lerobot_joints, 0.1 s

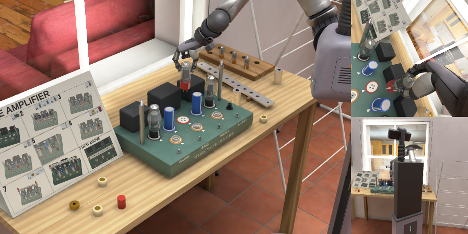R joints 145 14 32 108 95 41 -90, 532 -57 248, 0 0 -100, 98 -18 0, 28, tips 12 18 104, 20 58 105, 5 59 105, -8 36 47. Torso joints 817. Base. Camera 375 1533 1080, 10 -84 -54, -99 -13 2
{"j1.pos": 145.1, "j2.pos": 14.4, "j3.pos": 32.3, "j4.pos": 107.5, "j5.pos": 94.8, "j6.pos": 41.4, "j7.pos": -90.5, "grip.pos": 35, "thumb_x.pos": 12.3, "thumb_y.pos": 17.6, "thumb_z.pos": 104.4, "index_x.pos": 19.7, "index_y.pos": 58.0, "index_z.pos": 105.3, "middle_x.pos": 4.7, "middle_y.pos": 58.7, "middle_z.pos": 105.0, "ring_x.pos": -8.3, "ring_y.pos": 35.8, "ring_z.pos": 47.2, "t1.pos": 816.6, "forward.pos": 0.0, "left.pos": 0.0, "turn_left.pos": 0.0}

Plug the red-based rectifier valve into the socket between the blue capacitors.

{"j1.pos": 145.0, "j2.pos": 14.5, "j3.pos": 32.3, "j4.pos": 107.4, "j5.pos": 94.9, "j6.pos": 41.3, "j7.pos": -90.5, "grip.pos": 17, "thumb_x.pos": 13.0, "thumb_y.pos": 31.6, "thumb_z.pos": 101.4, "index_x.pos": 18.8, "index_y.pos": 51.2, "index_z.pos": 103.6, "middle_x.pos": 4.6, "middle_y.pos": 51.9, "middle_z.pos": 102.9, "ring_x.pos": -8.3, "ring_y.pos": 35.0, "ring_z.pos": 47.9, "t1.pos": 816.6, "forward.pos": -3.9, "left.pos": -10.8, "turn_left.pos": 3.6}
